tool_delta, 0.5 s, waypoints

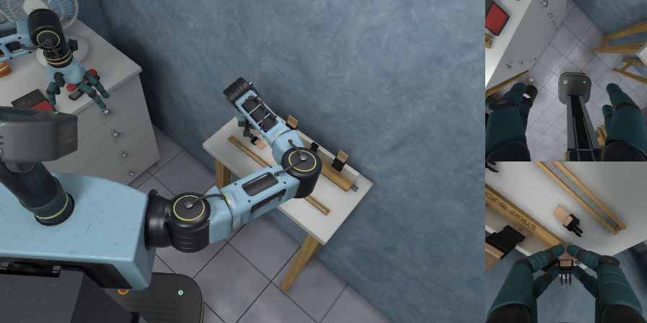R 90 961 760, 28 91 29, -96 26 10, 3, tips 19 -10 129, 19 9 129, -19 16 131, -19 -17 131. L -404 775 673, 0 100 0, 100 0 -5, 112, tips 19 66 131, 19 -66 131, -19 -66 131, -19 66 131. Base. Camera 1043, 4 85 53, 100 -5 0

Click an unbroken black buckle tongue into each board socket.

R528411478555477392497t500525485i500465473m500458470r500543470 L500500500 B500500500
